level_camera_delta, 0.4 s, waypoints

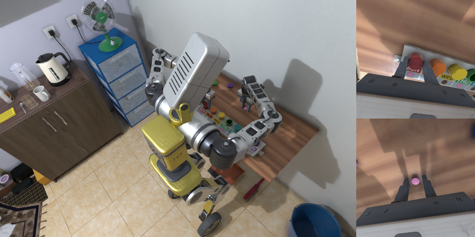R 254 1033 860, 0 100 0, 54 0 -84, 33. L 21 1000 894, 1 100 0, 69 0 -73, 37. Base. Camera 1047, -12 78 62, 99 15 0

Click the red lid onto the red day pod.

R500500500500501499489 L499501499499499500513 B500500500
